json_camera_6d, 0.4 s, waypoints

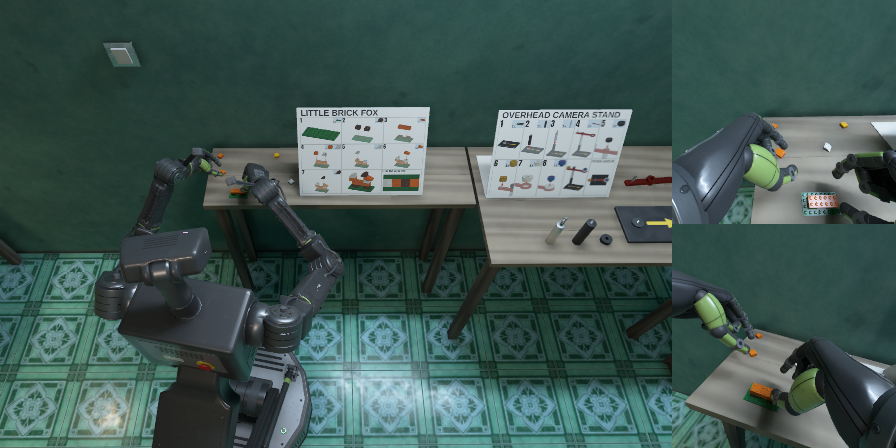R -310 -138 1608, -48 30 83, 4 -93 36, 15, tips 15 26 124, 15 69 125, 6 44 74, -9 40 66, -21 39 59. L -395 -187 1615, 59 31 75, 25 81 -53, 15, tips 15 -26 124, 15 -68 125, 7 -43 74, -10 -40 66, -21 -39 60. Base. Camera 2108, 0 -55 -84
{"right": {"position": [-0.310, -0.138, 1.608], "rotation": [-0.877, -0.206, -0.433, 0.040, -0.932, 0.361], "gripper": 0.015, "thumb": [0.015, 0.026, 0.124], "index": [0.015, 0.069, 0.125], "middle": [0.006, 0.044, 0.074], "ring": [-0.009, 0.040, 0.066], "little": [-0.021, 0.039, 0.059]}, "left": {"position": [-0.395, -0.187, 1.615], "rotation": [0.768, -0.502, -0.397, 0.252, 0.808, -0.533], "gripper": 0.015, "thumb": [0.015, -0.026, 0.124], "index": [0.015, -0.068, 0.125], "middle": [0.007, -0.043, 0.074], "ring": [-0.010, -0.040, 0.066], "little": [-0.021, -0.039, 0.060]}, "base": [0.000, 0.000, 0.000]}

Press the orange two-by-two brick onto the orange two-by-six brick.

{"right": {"position": [-0.304, -0.139, 1.617], "rotation": [-0.780, -0.150, -0.607, 0.059, -0.984, 0.167], "gripper": 0.016, "thumb": [0.015, 0.026, 0.124], "index": [0.015, 0.068, 0.125], "middle": [0.006, 0.044, 0.074], "ring": [-0.009, 0.041, 0.066], "little": [-0.021, 0.039, 0.059]}, "left": {"position": [-0.420, -0.244, 1.664], "rotation": [0.714, -0.661, -0.233, 0.510, 0.718, -0.474], "gripper": 0.015, "thumb": [0.015, -0.025, 0.124], "index": [0.015, -0.068, 0.125], "middle": [0.006, -0.043, 0.073], "ring": [-0.010, -0.040, 0.065], "little": [-0.021, -0.039, 0.060]}, "base": [0.000, 0.000, 0.000]}
